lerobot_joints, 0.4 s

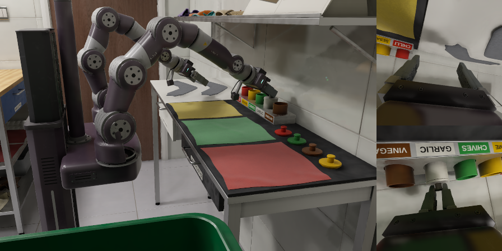R joints -12 18 17 86 5 3 -5, 652 -67 941, 82 17 -54, -20 98 0, 18. L joints 13 -19 31 116 -11 -3 11, 481 282 935, 80 17 -58, -21 98 0, 94. Torso joints 482. Base. Camera 1 -1149 1208, 27 91 -31, 96 -29 0
{"right_j1.pos": -11.5, "right_j2.pos": 17.7, "right_j3.pos": 16.7, "right_j4.pos": 85.8, "right_j5.pos": 4.7, "right_j6.pos": 2.8, "right_j7.pos": -4.8, "right_grip.pos": 19, "left_j1.pos": 12.7, "left_j2.pos": -18.8, "left_j3.pos": 30.9, "left_j4.pos": 116.2, "left_j5.pos": -11.2, "left_j6.pos": -3.0, "left_j7.pos": 11.0, "left_grip.pos": 100, "t1.pos": 482.2, "forward.pos": 0.0, "left.pos": 0.0, "turn_left.pos": 0.0}

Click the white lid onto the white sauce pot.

{"right_j1.pos": -11.5, "right_j2.pos": 18.6, "right_j3.pos": 17.5, "right_j4.pos": 85.2, "right_j5.pos": 6.0, "right_j6.pos": 3.0, "right_j7.pos": -6.1, "right_grip.pos": 0, "left_j1.pos": 12.6, "left_j2.pos": -18.7, "left_j3.pos": 31.0, "left_j4.pos": 115.7, "left_j5.pos": -10.9, "left_j6.pos": -2.8, "left_j7.pos": 10.7, "left_grip.pos": 100, "t1.pos": 481.4, "forward.pos": 0.0, "left.pos": 0.0, "turn_left.pos": 0.0}
